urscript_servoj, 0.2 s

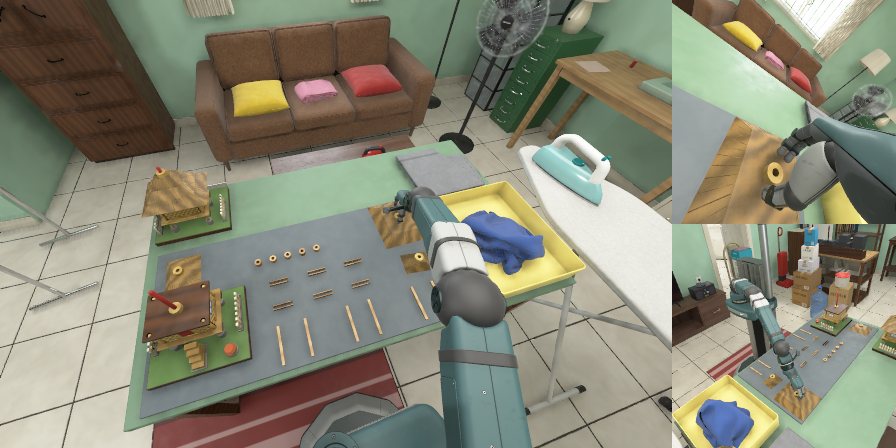R joints -66 72 47 23 0, 360 717 62, 0 0 -100, 41 91 0, 45, tips 15 17 124, 23 77 125, 7 77 125. Torso joints 655. Base. Head 72 54. Camera -37 242 803, 18 55 -81, 95 -32 0
servoj([-1.1545, 1.2652, 0.8163, 0.4097, 0.0033])
rq_move(136)
set_thumb([0.015, 0.017, 0.124])
set_index([0.023, 0.077, 0.125])
set_middle([0.007, 0.077, 0.125])
set_torso([0.655])
set_base([0.000, 0.000, 0.0000])
set_head([1.2480, 0.9487])

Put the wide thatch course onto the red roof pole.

servoj([-1.1546, 1.2840, 0.8062, 0.4008, 0.0033])
rq_move(135)
set_middle([0.006, 0.077, 0.125])
set_base([0.000, 0.000, -0.0001])
